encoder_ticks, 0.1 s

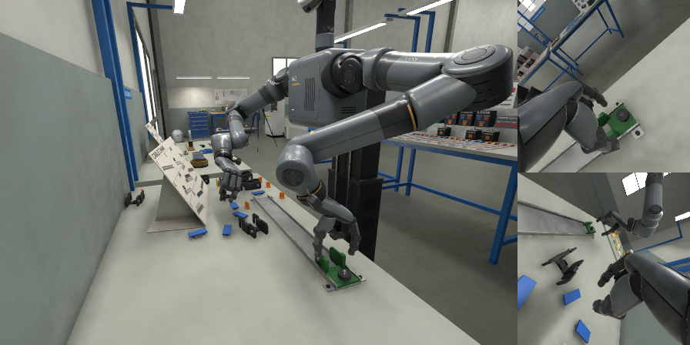R joints 45 51 -77 120 60 -22 -41, 439 64 111, 39 34 -86, -33 92 21, 14, tips 17 25 124, 25 67 125, 6 44 75, -13 40 66. L joints -13 84 -21 128 83 -96 -147, 258 401 77, 5 -1 -100, 100 -7 5, 42, tips 17 -7 124, 27 -86 125, 6 -44 75, -13 -40 66. Torso joints 787. Base. Camera 580 836 410, -30 -91 -27, -95 32 -3
2558,2626,1167,3409,2730,1792,1579,14,17,25,124,25,67,125,6,44,75,-13,40,66,1901,3005,1804,3508,2993,960,379,42,17,-7,124,27,-86,125,6,-44,75,-13,-40,66,787,0,0,2048

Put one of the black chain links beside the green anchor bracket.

2585,2715,1154,3460,2819,1822,1522,14,17,25,124,25,67,125,6,44,75,-13,40,66,1915,2957,1847,3510,3049,999,580,53,17,2,124,28,-93,125,6,-44,74,-13,-40,66,787,0,0,2048
